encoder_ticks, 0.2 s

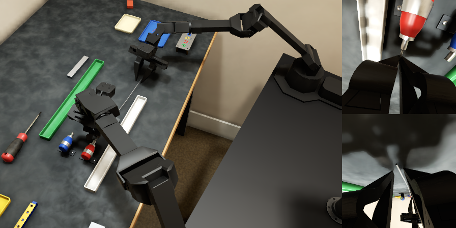R joints 27 56 44 34 63 -81, 582 -83 17, 5 60 -80, -99 -8 -12, 19. L joints 26 40 61 7 75 -55, 542 208 41, 2 -13 -99, 98 18 -1, 2. Camera 109 653 924, 25 -57 -78, -86 -50 9
2360,2680,2551,2440,2769,1130,19,2345,2505,2741,2124,2899,1424,2

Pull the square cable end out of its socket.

2361,2681,2551,2438,2769,1132,0,2345,2505,2741,2124,2899,1423,0
